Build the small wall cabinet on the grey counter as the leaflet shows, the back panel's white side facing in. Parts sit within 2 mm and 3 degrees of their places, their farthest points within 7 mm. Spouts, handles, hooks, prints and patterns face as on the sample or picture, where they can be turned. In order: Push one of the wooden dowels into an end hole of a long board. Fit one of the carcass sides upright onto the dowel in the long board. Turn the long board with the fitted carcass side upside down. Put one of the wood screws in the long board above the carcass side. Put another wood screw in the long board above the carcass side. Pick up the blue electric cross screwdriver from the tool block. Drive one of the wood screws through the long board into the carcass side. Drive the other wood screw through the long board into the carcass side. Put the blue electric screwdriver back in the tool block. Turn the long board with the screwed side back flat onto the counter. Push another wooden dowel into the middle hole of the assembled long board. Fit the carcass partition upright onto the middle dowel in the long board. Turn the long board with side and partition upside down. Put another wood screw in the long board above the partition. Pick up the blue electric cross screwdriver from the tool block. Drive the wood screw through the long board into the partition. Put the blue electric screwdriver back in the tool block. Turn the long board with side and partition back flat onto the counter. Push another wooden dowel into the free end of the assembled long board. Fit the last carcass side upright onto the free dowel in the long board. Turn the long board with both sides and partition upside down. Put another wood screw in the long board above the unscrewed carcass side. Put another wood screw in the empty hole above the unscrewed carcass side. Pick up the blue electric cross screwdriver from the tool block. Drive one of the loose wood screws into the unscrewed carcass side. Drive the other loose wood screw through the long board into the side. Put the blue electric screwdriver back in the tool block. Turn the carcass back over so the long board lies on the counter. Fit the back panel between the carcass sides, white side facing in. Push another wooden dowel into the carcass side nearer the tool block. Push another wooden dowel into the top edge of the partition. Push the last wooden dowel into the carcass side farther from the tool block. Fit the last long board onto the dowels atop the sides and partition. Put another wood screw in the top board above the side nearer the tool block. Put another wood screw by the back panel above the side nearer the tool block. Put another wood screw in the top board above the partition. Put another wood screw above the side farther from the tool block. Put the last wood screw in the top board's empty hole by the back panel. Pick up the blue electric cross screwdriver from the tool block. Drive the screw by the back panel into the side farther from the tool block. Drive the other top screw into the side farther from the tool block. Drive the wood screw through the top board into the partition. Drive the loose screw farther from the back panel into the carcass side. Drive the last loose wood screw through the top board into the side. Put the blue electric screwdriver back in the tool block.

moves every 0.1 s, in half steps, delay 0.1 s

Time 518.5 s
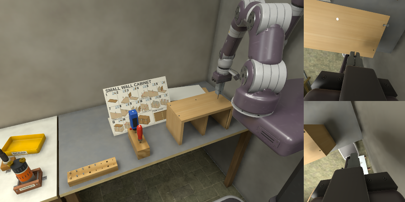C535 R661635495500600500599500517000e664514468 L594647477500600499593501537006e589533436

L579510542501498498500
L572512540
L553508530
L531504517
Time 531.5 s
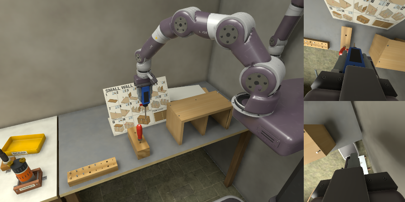C535 R661635494500600500599500517000e664514468 L491637456499600500592501539046e532535420

L578430515
L579434517
L581442519
L585452520
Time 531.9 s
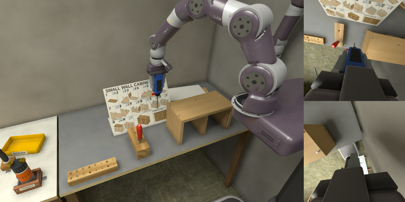C535 R661635494500600500599500517000e664514468 L507622460499600500592501539046e544521419

L590468521
L596482521
L599490523501502498500
L598494521
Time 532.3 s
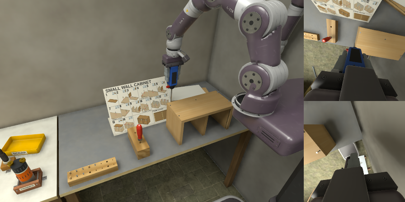C535 R661635494500600500599500517000e664514468 L527616464499600500592501539046e556513419

L600498520
L602498522
L601498524
L601498524
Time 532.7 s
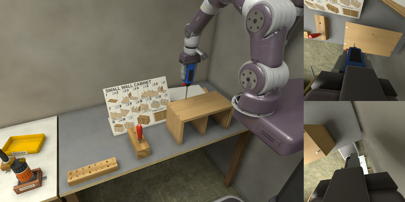C535 R661635494500600500599500517000e664514468 L548615469500600500593500538046e566511420

L601496524
L600496522
L600498522
L599498523
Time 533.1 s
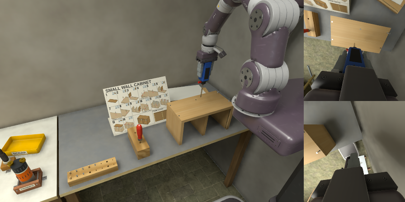C535 R661635495500600500599500517000e664514468 L570615474499600500593501538046e576511422

L599498523
L599496523
L600496522
L599498523
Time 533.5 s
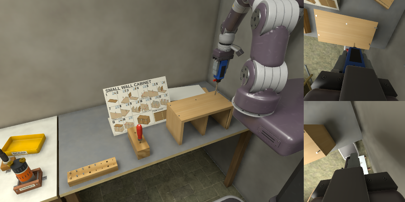C535 R661635495500600500599500517000e664514468 L591615479499600500593501538046e586513426

L590498521
L576498516
L554498511
L533498506
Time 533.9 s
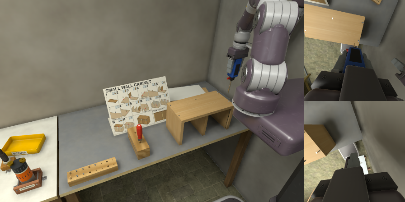C535 R661635495500600500599500517000e664514468 L610615483500600500593500538046e596516429

L515496502
hold
hold
hold
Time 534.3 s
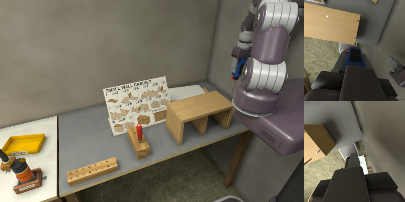C535 R661635495500600500599500517000e664514468 L615615484500600500593500538046e598517430

hold
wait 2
L497498495
hold
hold
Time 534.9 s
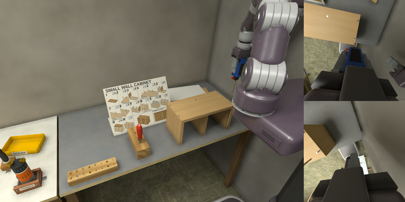C535 R661635495500600500599500517000e664514468 L615615484500600500593500538046e598517430

L497496497
hold
L499498496
L500506498
L498514499
L498520500
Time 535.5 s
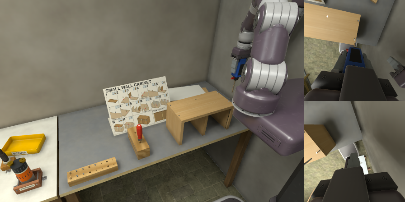C535 R661635495500600500599500517000e664514468 L615617484500600500593500538046e598518431

L498524500
L500526500
L500526500
L500524498
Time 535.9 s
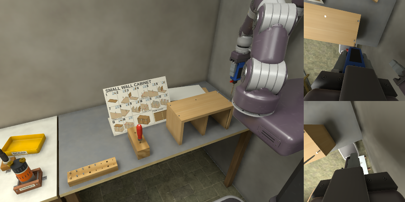C535 R661635495500600500599500517000e664514468 L615623485500600500593500538046e599522433

L498520499
L497516497
L499514496
L497518495
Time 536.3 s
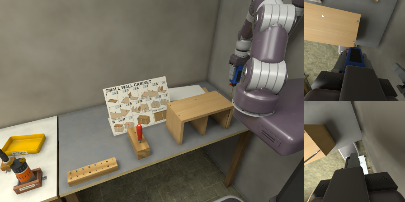C535 R661635494500600500599500517000e664514468 L615626485501600500593500538046e599523434

L497522497
L497524495
L496526493
hold
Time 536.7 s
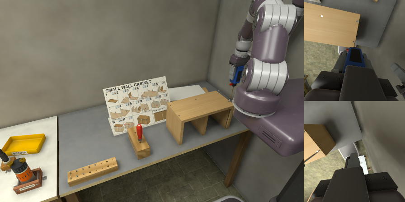C535 R661635494500600500599500517000e664514469 L615626485501600500593499538046e599524435

L495528495
hold
hold
L495516497
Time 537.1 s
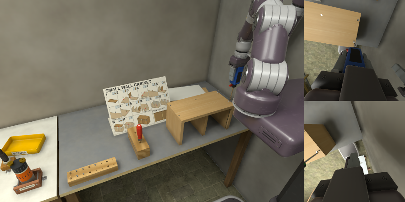C535 R661635494500600500599500517000e664514469 L615628485501600499593499538046e599525435

L495518495
hold
hold
hold
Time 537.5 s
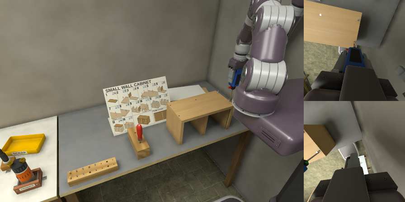C535 R661635495500600500599500517000e664514468 L614631485500600499593500538046e599527436

L500478500
L500462500
L498452500
L498450499
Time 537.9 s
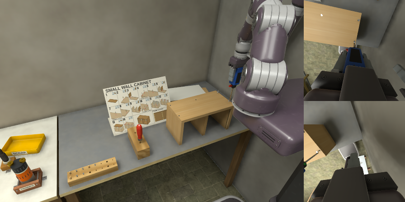C535 R661635494500600500599500517000e664514468 L615628485500600499593500538046e599524435

L499456496
L499466496
L499480496
hold
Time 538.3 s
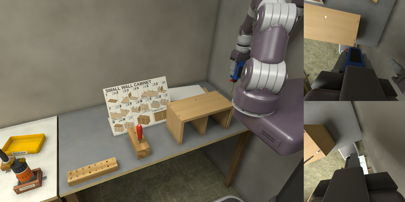C535 R661635495500600500599500517000e664514468 L614619485500600500593500538046e598519432

hold
hold
hold
hold
L499506496
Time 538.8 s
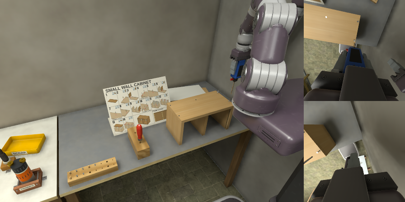C535 R661635495500600500599500517000e664514468 L615618485500600500593500538046e598519431

L500516498
L500522498
L500524498
L500524498
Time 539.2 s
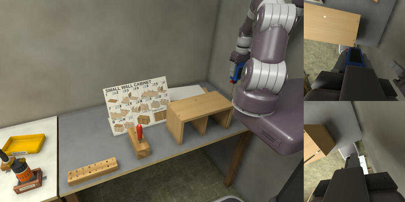C535 R661635495500600500599500517000e664514468 L615623485500600500593500538046e599521433

L500520498
L499514496
L499512496
L499514496
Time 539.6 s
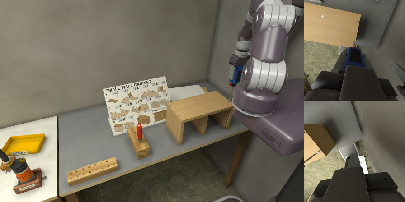C535 R661635494500600500599500517000e664514468 L615627485500600500593500538046e599524434

L499518496
L497520497
L497516497
hold
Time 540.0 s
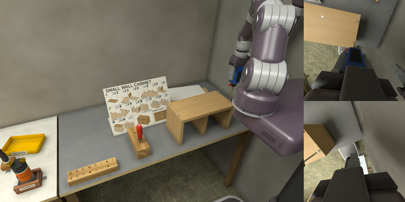C535 R661635494500600500599500517000e664514469 L615627486500600500592500538046e599525435

R500498498 L499518494
hold
L499518494
L499518496
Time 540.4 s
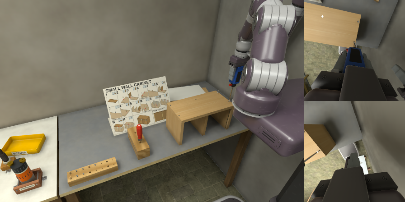C535 R661635494500600500599500517000e664514468 L615628486500600500592500538046e599525435

L499518496
L499518496
hold
L499518496
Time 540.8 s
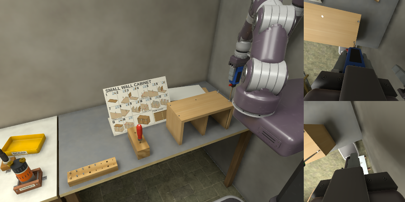C535 R661635494500600500599500517000e664514468 L615628486499600500592501538046e600525436

hold
hold
hold
hold
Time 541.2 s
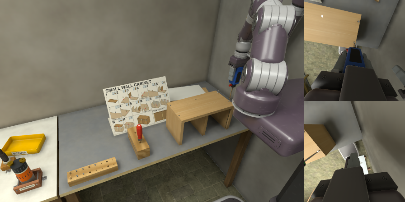C535 R661635494500600500599500517000e664514468 L615628486500600500592501538046e600525436

L501520496
L501526496
L499528494
hold
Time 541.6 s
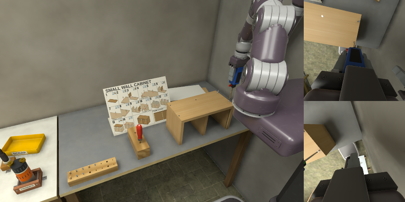C535 R661635494500600500599500517000e664514468 L615629486499600500592501539046e600526436

L499528496
hold
hold
L499528496
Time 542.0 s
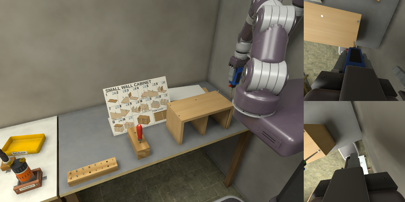C535 R661635494500600500599500517000e664514468 L615629486499600500592501539046e600526436

hold
hold
L499528496
hold
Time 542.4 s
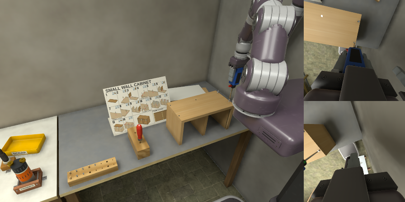C535 R661635494500600500599500517000e664514468 L615629486499600500592501539046e600526436

hold
L499528496
hold
hold
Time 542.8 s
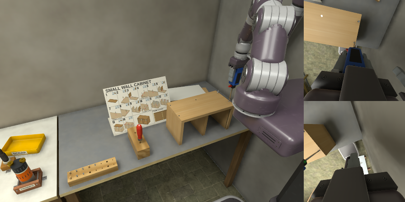C535 R661635494500600500599500517000e664514468 L615630486499600500592501539046e600526436

hold
L499528496
hold
hold
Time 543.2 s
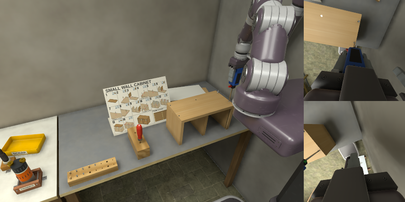C535 R661635494500600500599500517000e664514468 L615630486499600500592501539046e600527436

hold
L499528496
hold
hold
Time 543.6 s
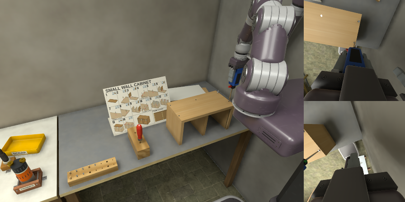C535 R661635494500600500599500517000e664514468 L615630486499600500592501539046e600527437

hold
L499526496
hold
hold
